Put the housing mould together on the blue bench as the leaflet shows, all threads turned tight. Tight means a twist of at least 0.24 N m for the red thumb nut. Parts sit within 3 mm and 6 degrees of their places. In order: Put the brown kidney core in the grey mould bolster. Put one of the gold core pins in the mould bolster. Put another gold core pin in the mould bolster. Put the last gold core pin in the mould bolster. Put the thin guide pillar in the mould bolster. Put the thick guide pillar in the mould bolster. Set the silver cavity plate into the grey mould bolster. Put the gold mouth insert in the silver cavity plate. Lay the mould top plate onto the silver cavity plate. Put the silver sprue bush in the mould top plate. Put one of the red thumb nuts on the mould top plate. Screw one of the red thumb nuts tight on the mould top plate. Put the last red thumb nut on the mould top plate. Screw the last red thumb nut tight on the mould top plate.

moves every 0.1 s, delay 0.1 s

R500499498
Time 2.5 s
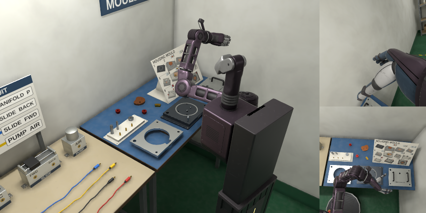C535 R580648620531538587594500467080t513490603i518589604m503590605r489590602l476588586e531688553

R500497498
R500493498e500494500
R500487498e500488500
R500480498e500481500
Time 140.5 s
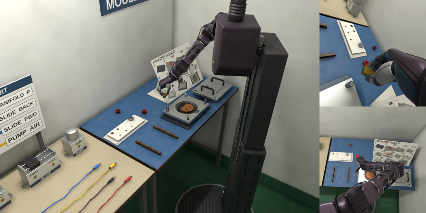C535 R506730607500600500400500504012t513527605i519552605m505552605r491536547l482535543e572649644

hold
R500499499
hold
B499498498
B496490489
B490478474
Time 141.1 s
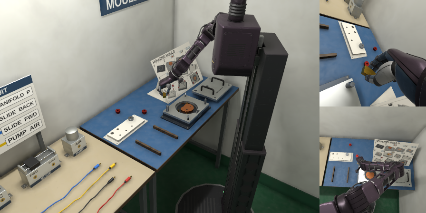C535 R506729608500600501400500504012t513527605i519552605m505552605r491536547l482535543e574649645

B483466459
B478457449
B476452443
B476452443
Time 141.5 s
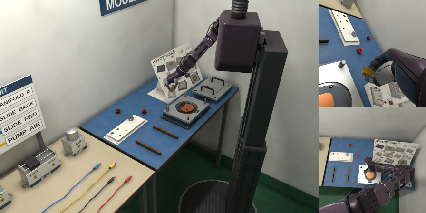C535 R525730631500600501401500516012t513527605i519552605m505552605r491536547l482535543e599649661

B478455447
B482463456
B488475469
B494488485
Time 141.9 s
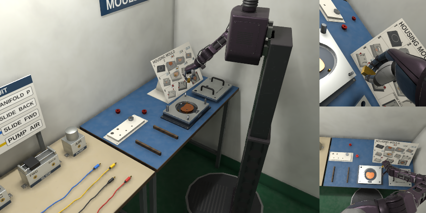C535 R551730655500600500404500529012t513527605i519552605m505552605r491536547l482535543e625649673

Rt500515495
hold
hold
hold
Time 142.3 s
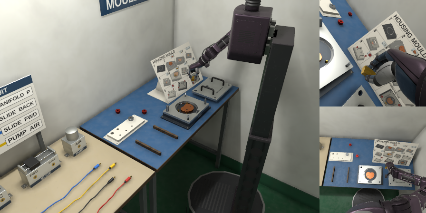C535 R552729656500600501405500531012t513527605i519552605m505552605r491536547l482535543e626649673

hold
hold
hold
hold
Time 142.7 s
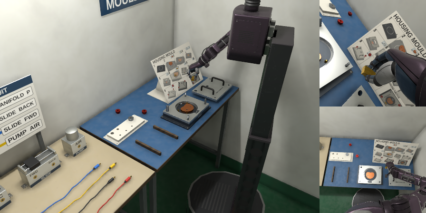C535 R553730657500600500405500531012t513527605i519552605m505552605r491536547l482535543e626649673

hold
hold
R500500498500498500500
R500501495500495500500
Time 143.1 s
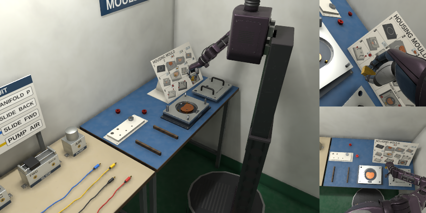C535 R553729656500600500405500531012t513527604i519552605m505552605r491536547l482535543e626649673

R499501491500490500500
R499501487500486500500
R500501484500483500500
R501500483500482500500
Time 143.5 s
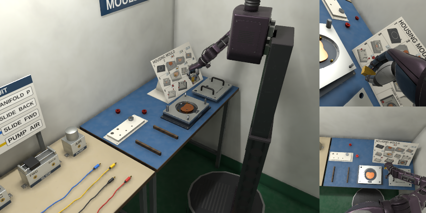C535 R553730653500600500401500516012t513527604i519552605m505552605r491536547l482535543e626648674

R501498482500481500500
R501497481500481500500
R501496481499480500500
R501495481499480500500
